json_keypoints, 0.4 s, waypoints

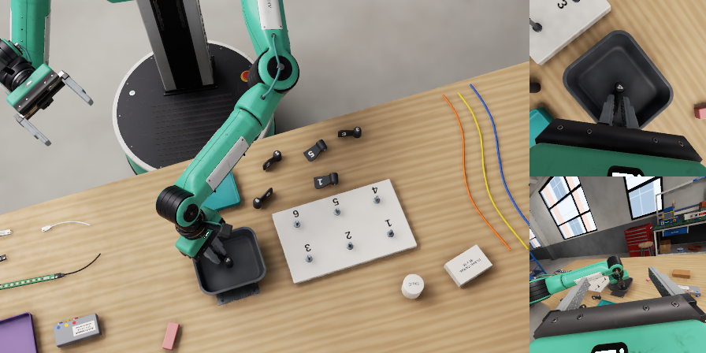R 550 -187 329, 77 63 -7, 62 -78 -10, 110. L 789 72 39, 24 27 -93, 76 -65 0, 14. Camera 1344 182 1599, -43 1 -90, 14 99 -5
{"right": {"points": [457.6, -262.6, 337.3, 509.7, -136.5, 335.0, 590.9, -237.2, 322.4]}, "left": {"points": [760.3, 38.9, 150.7, 801.4, 60.5, 38.8, 775.7, 82.6, 38.7]}}

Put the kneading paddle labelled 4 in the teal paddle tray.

{"right": {"points": [457.6, -262.5, 337.3, 509.7, -136.4, 335.0, 590.9, -237.1, 322.5]}, "left": {"points": [760.3, 39.4, 155.5, 796.2, 65.5, 43.6, 781.0, 78.5, 43.5]}}
